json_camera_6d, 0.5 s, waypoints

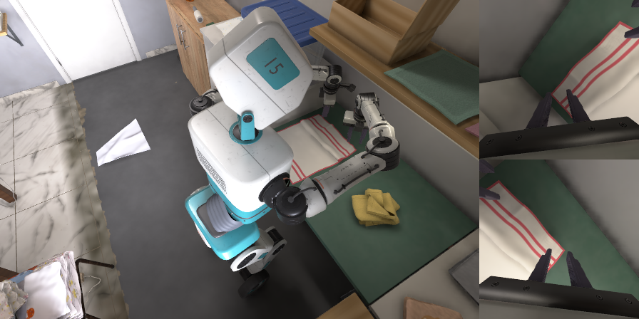R 528 -92 1202, 21 49 85, 91 22 -35, 39. L 426 -245 1311, 14 40 90, -17 91 -38, 39. Base. Camera 1452, -4 -58 -81
{"right": {"position": [0.528, -0.092, 1.202], "rotation": [0.359, -0.842, 0.403, 0.910, 0.220, -0.351], "gripper": 0.039}, "left": {"position": [0.426, -0.245, 1.311], "rotation": [0.976, 0.096, -0.197, -0.167, 0.910, -0.380], "gripper": 0.039}, "base": [0.000, 0.000, 0.000]}

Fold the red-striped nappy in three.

{"right": {"position": [0.526, -0.089, 1.204], "rotation": [0.045, -0.847, 0.530, 0.989, -0.035, -0.140], "gripper": 0.039}, "left": {"position": [0.423, -0.244, 1.315], "rotation": [0.866, 0.417, -0.276, -0.493, 0.803, -0.335], "gripper": 0.039}, "base": [0.000, 0.000, 0.000]}
